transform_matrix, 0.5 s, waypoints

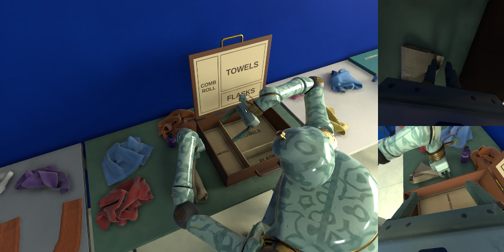R 464 -163 201, 50 59 -64, 76 -65 0, 110. L 581 -61 22, 1 -24 -97, -56 -81 20, 20. Base. Camera 252 423 924, 39 -53 -75, -84 -55 -5
right matrix: 0.413 0.764 0.496 0.464 0.490 -0.646 0.586 -0.163 0.768 0.001 -0.641 0.201; gripper: 0.110
left matrix: 0.831 -0.556 0.008 0.581 -0.538 -0.807 -0.243 -0.061 0.142 0.198 -0.970 0.022; gripper: 0.020
base: 0.000 0.000 0.000

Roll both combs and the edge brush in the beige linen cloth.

right matrix: 0.413 0.764 0.496 0.464 0.490 -0.646 0.586 -0.164 0.768 0.001 -0.641 0.201
left matrix: 0.831 -0.557 0.011 0.581 -0.538 -0.808 -0.239 -0.061 0.142 0.192 -0.971 0.045
base: 0.000 0.000 0.001
